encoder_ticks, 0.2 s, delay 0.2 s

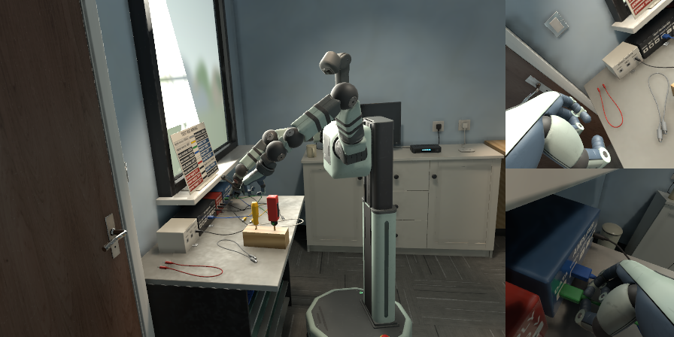R joints 93 11 24 56 55 -1 89, 617 -373 43, 55 -7 -83, -35 -92 -15, 0, tips 13 30 91, 16 44 92, 6 37 53, -8 36 47. L joints 169 34 -23 107 -7 -25 -39, 475 383 307, -3 -17 -99, -99 16 0, 13, tips 14 -21 91, 14 -58 92, 6 -37 62, -8 -34 56. Torso joints 735. Base. Camera 469 1653 739, 0 -97 -25, -100 2 -8
3107,2179,2317,2687,2679,2035,3057,0,13,30,91,16,44,92,6,37,53,-8,36,47,3968,2435,1791,3269,1968,1759,1606,13,14,-21,91,14,-58,92,6,-37,62,-8,-34,56,735,0,0,2048

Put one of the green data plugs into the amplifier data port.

3103,2176,2315,2670,2673,2036,3053,0,16,41,85,18,33,85,6,37,54,-8,36,48,3961,2435,1796,3264,1969,1759,1609,14,14,-21,91,14,-58,92,6,-36,62,-9,-34,56,735,0,0,2048
